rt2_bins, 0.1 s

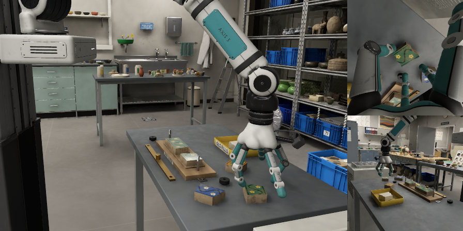R 657 -252 58, 0 0 -100, -99 12 0, 74, tips 0 -45 146, 113 -37 129, 27 37 146, -26 36 147, -113 -37 129. Base. Camera 406 -988 397, 4 97 -23, 100 -4 2

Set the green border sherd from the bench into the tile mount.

0 127 129 122 128 128 128 135 128 128 128 128 128 128 128 128 128 128 128 128 128 128 128 128 128 128
